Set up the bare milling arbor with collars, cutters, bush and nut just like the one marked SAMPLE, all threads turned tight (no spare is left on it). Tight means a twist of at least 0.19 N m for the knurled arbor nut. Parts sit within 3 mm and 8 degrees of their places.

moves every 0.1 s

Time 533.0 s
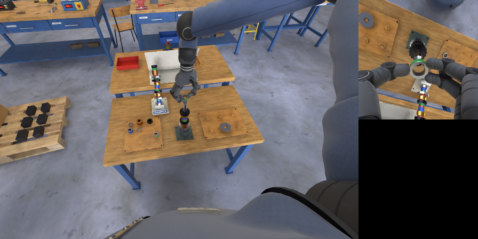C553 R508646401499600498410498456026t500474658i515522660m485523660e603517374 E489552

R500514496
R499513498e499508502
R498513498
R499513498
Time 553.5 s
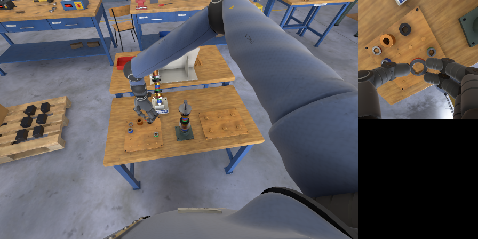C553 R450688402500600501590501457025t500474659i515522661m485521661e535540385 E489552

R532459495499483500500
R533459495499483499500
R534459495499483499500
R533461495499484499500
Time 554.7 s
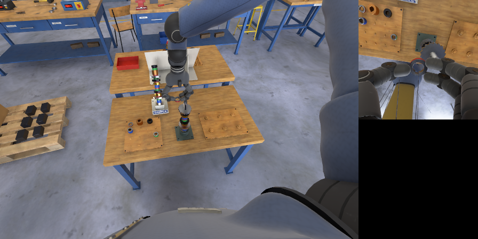C553 R500643398500600501596500527025t500474659i515522661m485521661e588502374 E489552

R536488498499492499500e534495488
R526491497499494499500e524495490
R512495497e512498495
R502497499500499499500
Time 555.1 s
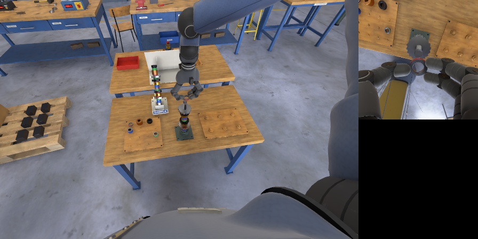C553 R509640397500600500594500534025t500474659i515522661m485521661e599500370 E489552

hold
hold
R498507503500500501500
R497515507
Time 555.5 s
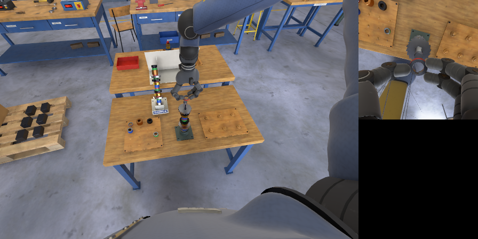C553 R509642399500600500594501534025t500474659i515522661m485521661e599500370 E489552

R497518507500501501500e503525508
R496516504e508531508
R498515501
R499513498
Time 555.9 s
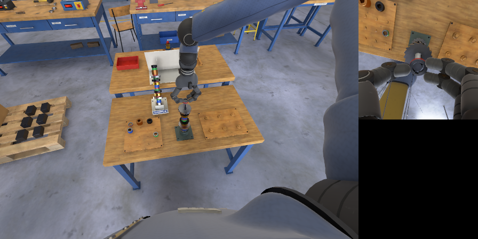C553 R508650401499600499594501533025t500474659i515522661m485521661e600510373 E489552

R498512498
R498514498
R499520498
R500523499
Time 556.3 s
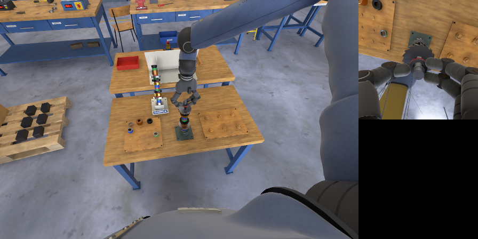C553 R508658401499600500594501534025t500474659i515522661m485521661e598515375 E489552

R500520499
R499513499
R499506498
hold
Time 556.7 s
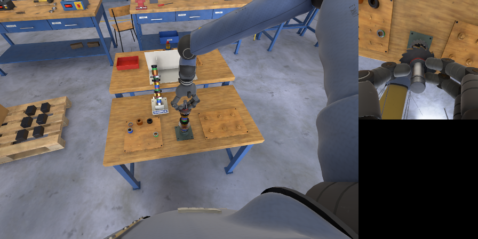C553 R508664401499600500594501534025t500474659i515522661m485521661e597520376 E489552

hold
R499499499500500501500t500502499i500498499m500498499
Rt500500499i500499500m500499500
Rt500498500i500502500m500502500
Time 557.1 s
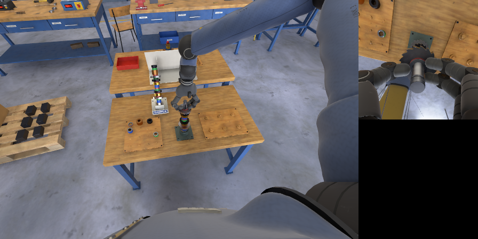C553 R508664401498600500594502534025t500474659i515522661m485521661e598520376 E489552

Rt500497500i500503500m500503500
Rt500496500i500506500m500506500
Ri500505500m500506500
hold
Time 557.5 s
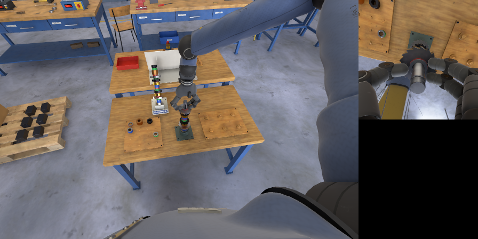C553 R508664401498600500594502534034t500470659i515527661m485527661e598520376 E489552

hold
hold
Rt500501500i500500499m500500499
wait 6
R499498498
hold
hold
hold
